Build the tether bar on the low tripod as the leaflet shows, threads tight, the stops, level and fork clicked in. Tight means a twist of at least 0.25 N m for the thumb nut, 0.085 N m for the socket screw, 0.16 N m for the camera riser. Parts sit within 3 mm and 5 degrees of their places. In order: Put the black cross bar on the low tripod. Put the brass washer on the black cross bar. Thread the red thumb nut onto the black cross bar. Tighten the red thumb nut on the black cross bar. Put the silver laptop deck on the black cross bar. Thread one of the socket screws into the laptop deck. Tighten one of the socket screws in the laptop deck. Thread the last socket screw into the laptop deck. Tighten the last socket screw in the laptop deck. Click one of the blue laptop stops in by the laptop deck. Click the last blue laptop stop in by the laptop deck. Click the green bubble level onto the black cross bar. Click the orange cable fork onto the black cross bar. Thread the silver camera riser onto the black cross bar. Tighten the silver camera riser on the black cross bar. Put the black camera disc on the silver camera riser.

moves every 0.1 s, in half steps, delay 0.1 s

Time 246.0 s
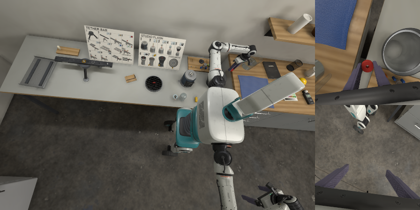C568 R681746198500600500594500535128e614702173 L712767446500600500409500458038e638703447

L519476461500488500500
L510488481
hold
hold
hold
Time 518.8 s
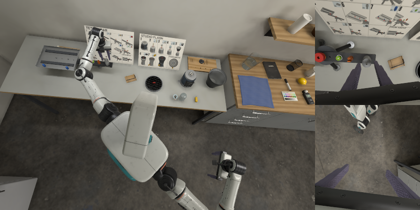C568 R619746240500600500535500594128e594702173 L421756444500600500596500528049e406710373

L513480491500430500500
L512484489500428500503
L512484489500428500500
L513484491500428500503
L513484491500428500500
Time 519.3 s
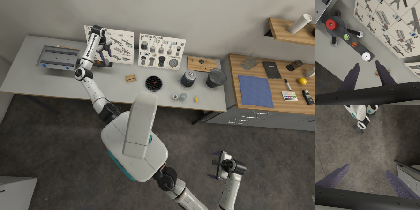C568 R619746240500600500535500594128e594702173 L424751441500600500557500582058e405709373

L513484491500428500503e499494501
L512484489500428500500
L512482489500428500503
L513484491499428499500
L513484491499428499500
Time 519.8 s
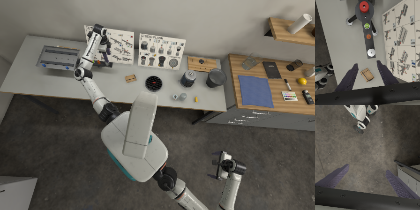C568 R619746240500600500535500594128e594702173 L428747439500600500498500600064e405708373

L512484489500430500500e499494501
L510486491500434500504e496486501
L510488494500448500500e497488500
L507492496500464500500e499492501
L503496497499480499500e499496501
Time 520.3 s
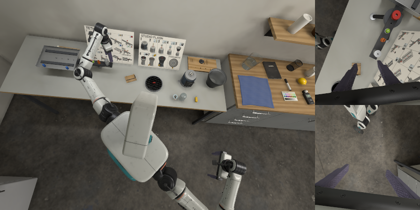C568 R619746240500600500535500594128e594702173 L431743437499600500441499581068e405706373

hold
hold
hold
hold
B505500496
B513500489
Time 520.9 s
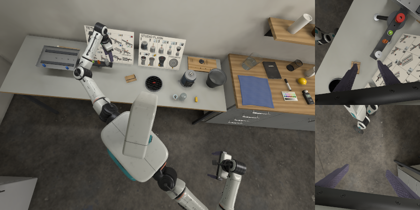C568 R619746240500600500535500594128e594702173 L431743436500600500439500579068e405706373

B522500481
B530499473
L504502502 B538499466
R501502499 B545498460
B552498455
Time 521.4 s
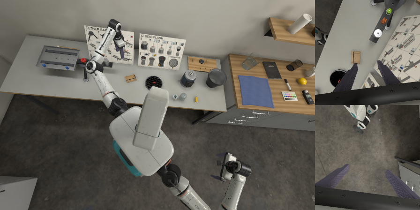C568 R628746237500600500544500590128e597703173 L460743451501600500447500585068e433706394

B557497450
L503500500 B561497446
B564497443
R500500497 B567497441
B568496440
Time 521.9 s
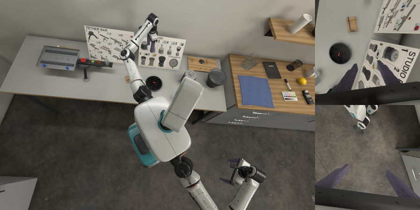C568 R646746229500600500561500579128e603703173 L526743473500600500466500594068e489707423

B568496439
B567496440
L500498500 B565496443
B561497446
R500500500 B556497450
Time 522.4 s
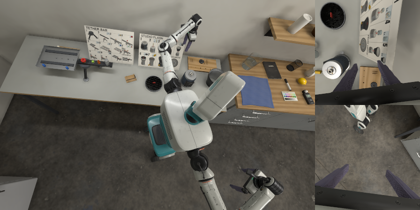C568 R663746217500600500576500565128e608703171 L596743481500600500486500599068e543707438

B550498455
L497498500 B544499461
B537499467
R499500501 B529499474
L497498500 B521499481
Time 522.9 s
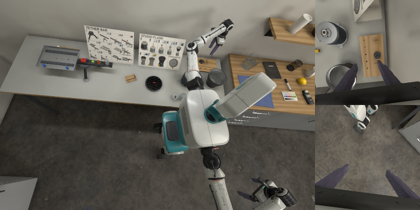C568 R675746206500600500586500551128e613703169 L652743477500600500502500600068e592707444

B512500489
R499498501 L496500501
hold
hold
hold
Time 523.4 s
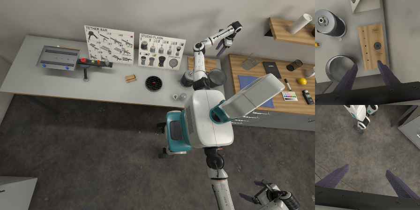C568 R677746203500600500588500548128e614702169 L664743474500600500506500600068e603706444

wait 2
R500500500
hold
L500500500
hold
L498506504
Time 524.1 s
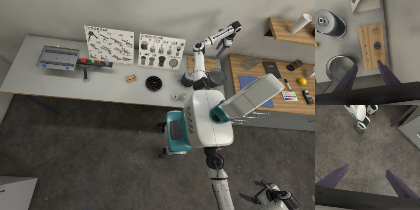C568 R677746203500600500588500548128e614702169 L664743474500600500506500600068e602706444

L492522515
L486542529
L480562544
L477574552500498500500
L474580555
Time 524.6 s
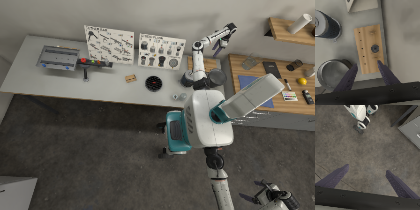C568 R677746203500600500588500548128e614702169 L660756484500600499505501600068e598704444

L476584554
L479588548
L484594536
L492596521
L498588510
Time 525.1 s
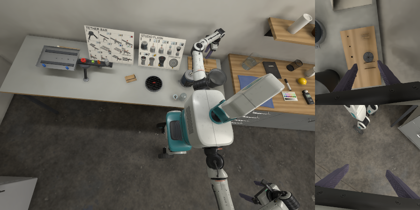C568 R677746203500600500588500548128e614702169 L655781495500600499505501600068e600709444

L500570503
L500546500
L500520500
L500504500
hold
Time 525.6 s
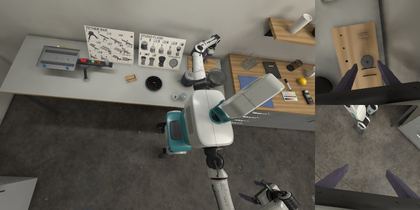C568 R677746203500600500588500548128e614702169 L654792495500600500505500600068e602712443

hold
hold
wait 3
L499514501
L500528500
L501536499500498500500
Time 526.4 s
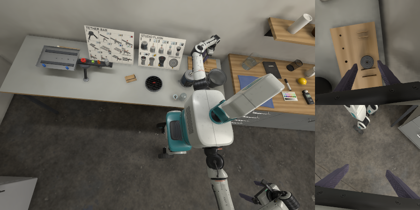C568 R677746203500600500588500548128e614702169 L654795495500600500505500600068e602714443

L500536500
L497530500
L500524500
L501514499
L500504500
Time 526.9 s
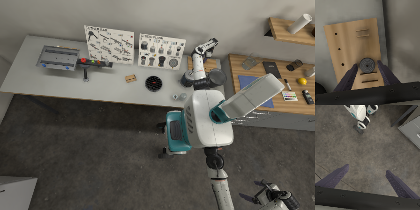C568 R677746203500600500588500548128e614702169 L654803495500600500504500600068e604717442

hold
L500500500500500500460
L500500500500500500460
L500500500500500500460
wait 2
L500500500500500500460
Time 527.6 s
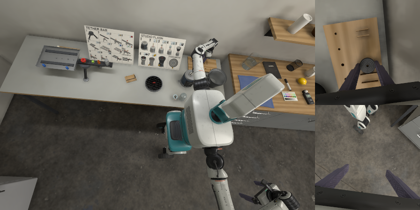C568 R677746203500600500588500548128e614702169 L654803495500600500504500600049e603717443

L500500500500500500490
L500500500500500500490
L500500500500500500490
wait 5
L500476500
L500448500
L502418496500498500500
L508402488500494500500
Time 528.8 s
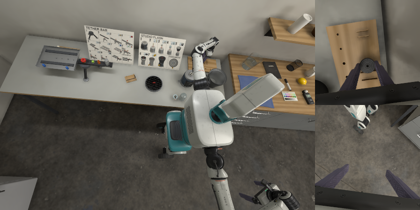C568 R677746203500600500588500548128e614702169 L654795495500600500504500600049e601712443

L514402471500484500500
L523408453497474500500
L529412442497466500500
L532416437497462500500
L531422435499462499500
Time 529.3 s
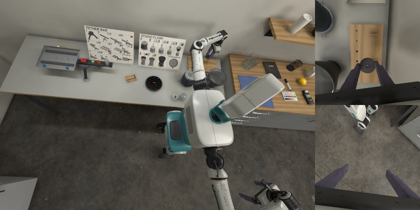C568 R677746203500600500588500548128e614702169 L660769484500600501482500598049e596702444

L531428438499464499500
L524442452499472501500
L519460467499482501500
L509480484497490500500
hold
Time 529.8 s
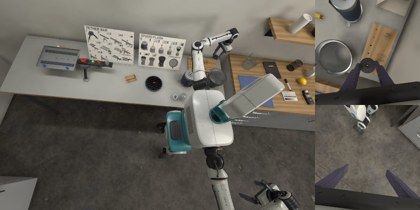C568 R677746203500600500588500548128e614702169 L666753471500600500457500590049e599705444

hold
L501502499
hold
L500500500 B496500503
B488500509
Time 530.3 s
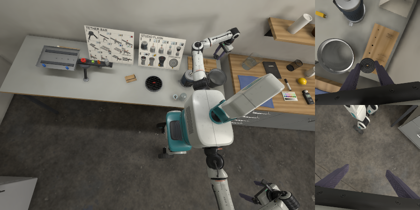C568 R677746203500600500588500548128e614702169 L666753470500600500456501590049e599705444

B479500516
B471499522
L496498501 B464499528
R500500500 B457499534
B451498539
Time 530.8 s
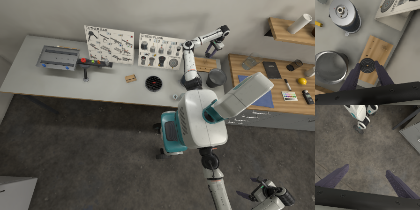C568 R670746209500600500583500555128e609702170 L638753475500600500449500586049e568705442

B445498543
B440498546
L497498500 B437497549
B434496552
R500500500 B432496553
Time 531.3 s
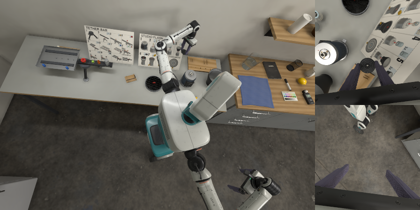C568 R656746219500600500574500567128e603702171 L582753477501600500436501577049e522704435

B431497554
B431497554
B432497553
B435497551
B438497548
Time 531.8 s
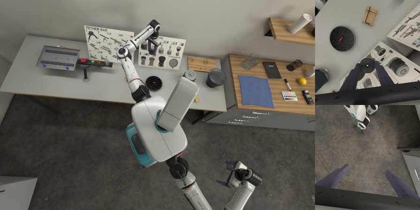C568 R634746229500600500558500581128e592702171 L509753465501600500422501562049e459704412

B442497545
B447498542
B453498538
L503500500500500503500 B459499532
B466499526
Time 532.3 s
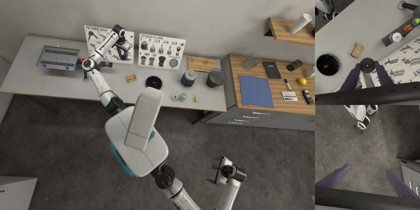C568 R614746233500600500542500591128e583702168 L448753443501600500412501547049e406705380

B474500520
L503502500 B482500514
R501502499 L504502502 B490500508
hold
hold
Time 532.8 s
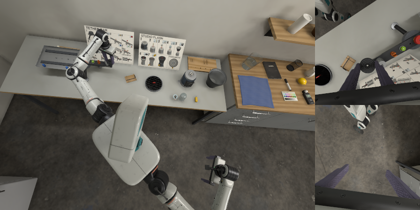C568 R608746233500600500537500593128e581703167 L430753434500600500409500542049e395705370

R501500501
hold
hold
hold
L487504512
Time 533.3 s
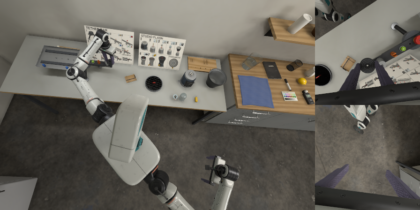C568 R608746234500600500537500593128e581702167 L430753434500600500409500542049e395705371

L473506527
L462510539
L456512544
L464514535
L477512523501502501500
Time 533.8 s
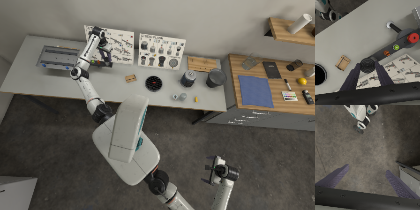C568 R608746234500600500537500593128e581702167 L422755443501600499409501542049e401710375

L489506512
L496502504
hold
hold
hold
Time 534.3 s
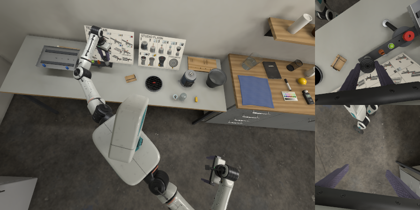C568 R608746234500600500537500593128e581702167 L419756445500600500410500543049e402711375

L500504500
L500510500
L500512500
L500510500
L500510500
L500510500
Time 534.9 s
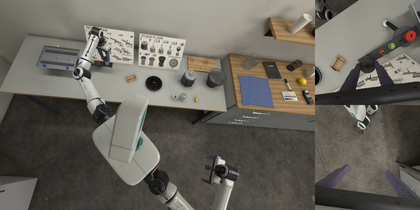C568 R608746234500600500537500593128e581702167 L419759445500600500410500543049e401711375

L500510500
L500508500
L500506500
L500502500
hold
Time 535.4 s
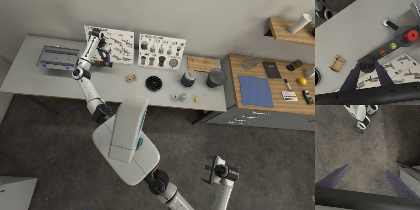C568 R608746234500600500537500593128e581702167 L419761445500600500410500543049e401711374

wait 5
L501500501500500500515
hold
hold
hold
hold
